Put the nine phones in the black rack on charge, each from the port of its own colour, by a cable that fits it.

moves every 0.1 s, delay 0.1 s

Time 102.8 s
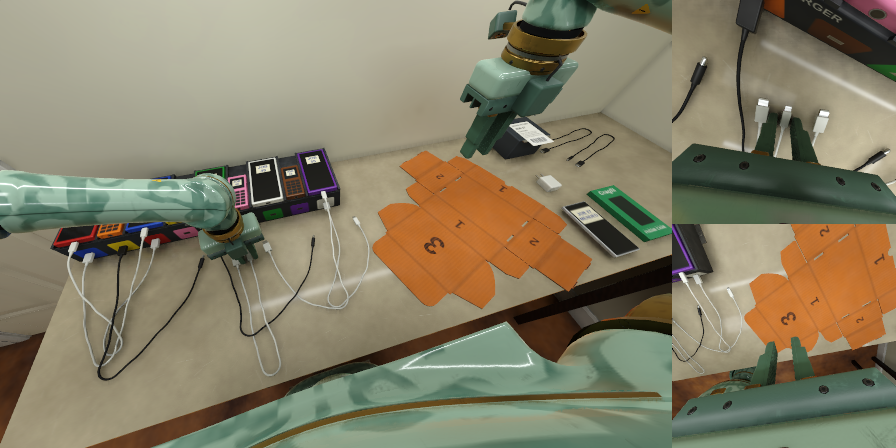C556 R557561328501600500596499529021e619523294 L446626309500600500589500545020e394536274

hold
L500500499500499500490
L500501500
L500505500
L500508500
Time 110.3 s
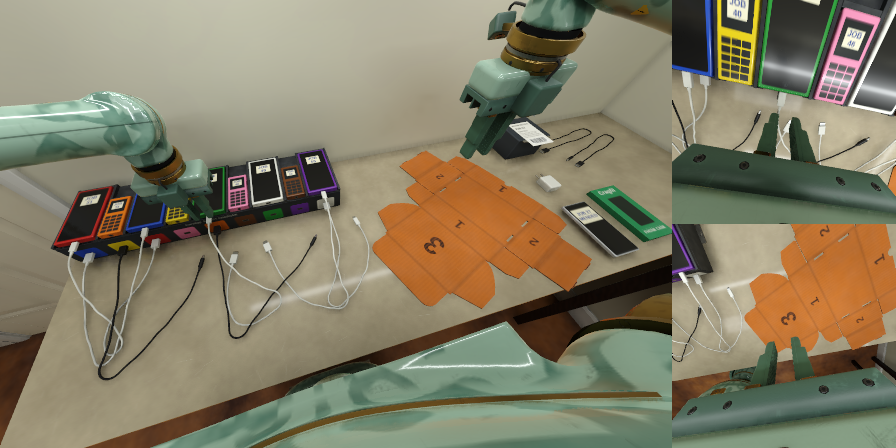C556 R557561328501600500596499529021e619523295 L428599322500600501597500524017e386525266

L557499497499513500500
L564504500499516500500
L565505501500516500500
L565506500500516500500
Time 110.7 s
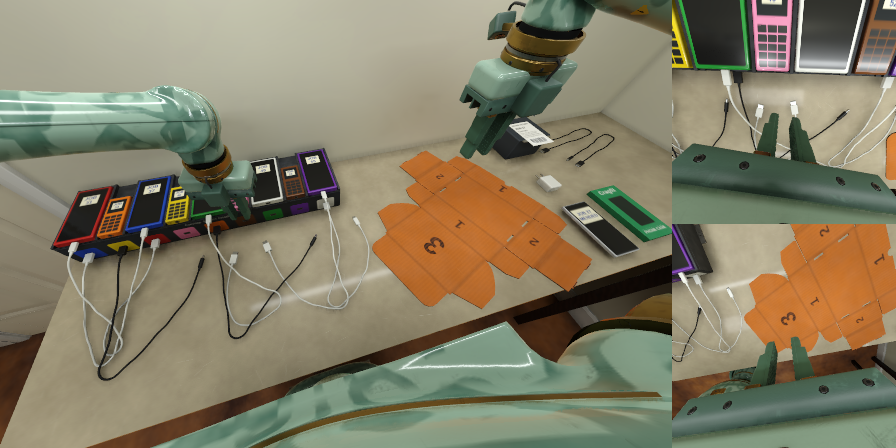C556 R557561328501600500596499529021e619523294 L451598321500600500600500505017e397522275

L564507500500516499500
L556511501500516499500
L546517501501517499500
L533523500501517500500
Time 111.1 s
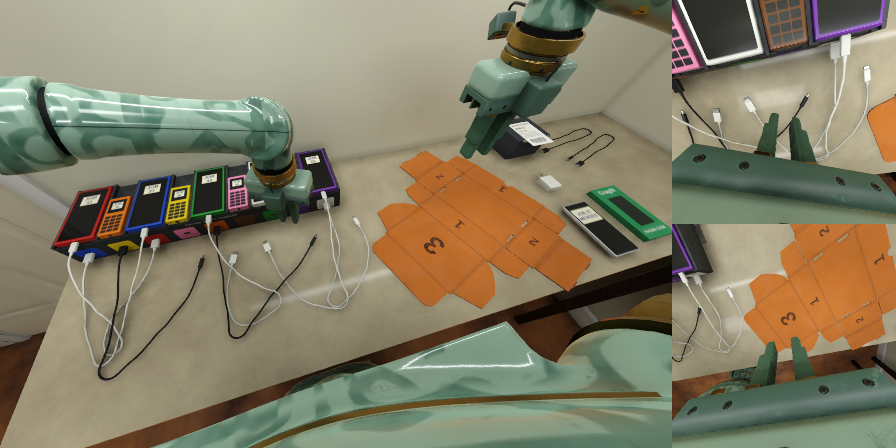C556 R557561328501600500596499529021e619523294 L476603322500600499598500482017e415526285

L522527499501515500500
L512523499500512499500
L506516499500508499500
L502507500
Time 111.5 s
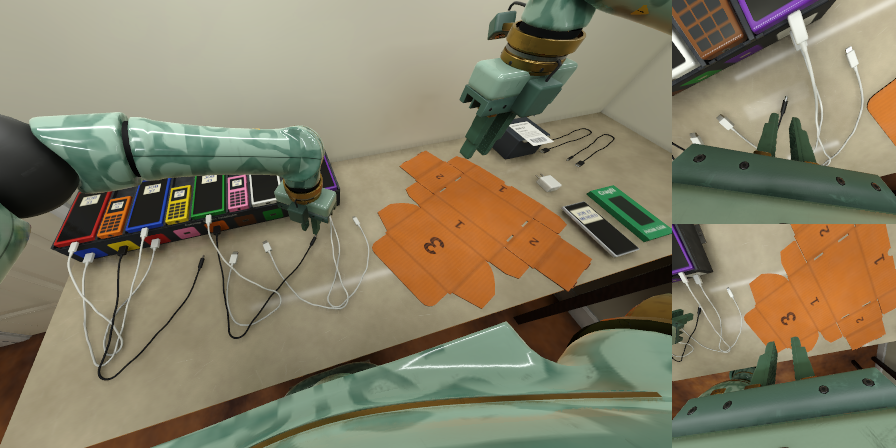C556 R557561328501600500596499529021e619523294 L484612321500600499593500463017e424534288

L501502500501501500500
hold
hold
L499505498
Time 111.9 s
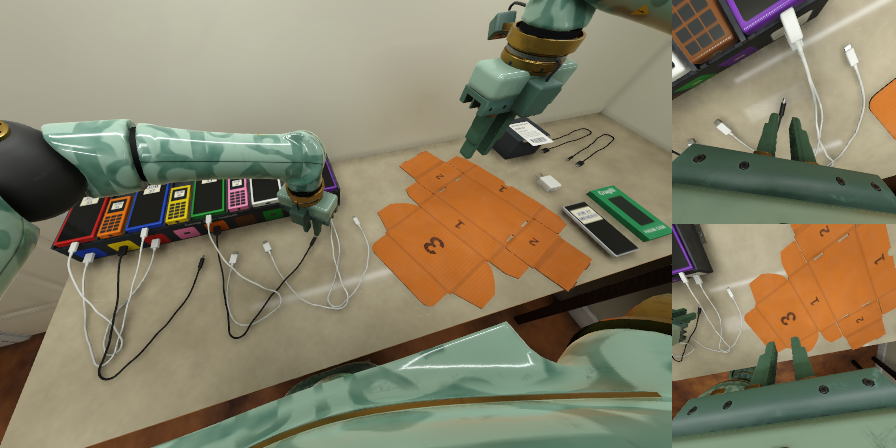C556 R557561328501600500596499529021e619523294 L485614322500600500592500461017e425536289

L498510497500499500500
L497517497500498500500
L497520497500498500500
L498520497500498500500
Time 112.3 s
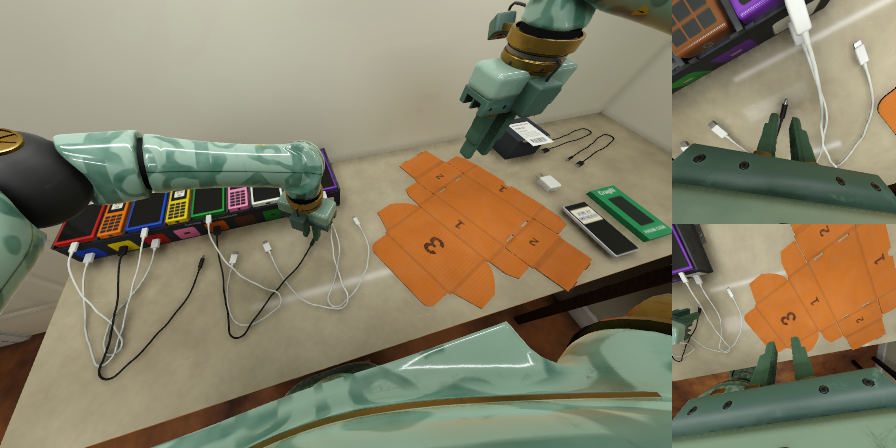C556 R557561328501600500596499529021e619523294 L484619321500600500593500462017e424539289

L499517498
L500512499
L500508499
L500504500
